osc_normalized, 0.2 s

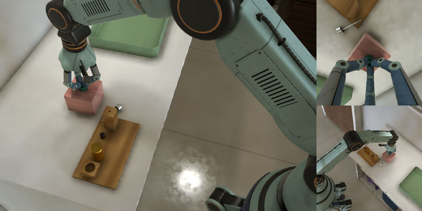R 600 57 93, 6 1 -100, 85 52 6, 7, tips 0 -10 143, 7 9 143, -9 8 144. Base. Camera 120 394 733, 32 -51 -80, -81 -59 5

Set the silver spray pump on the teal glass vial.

[0.000, -0.001, 0.039, 0.000, 0.000, 0.000, 0.82, 0.000, -0.023, 0.027, 0.025, 0.017, 0.033, -0.027, 0.014, 0.034, 0.000, 0.000, 0.000]
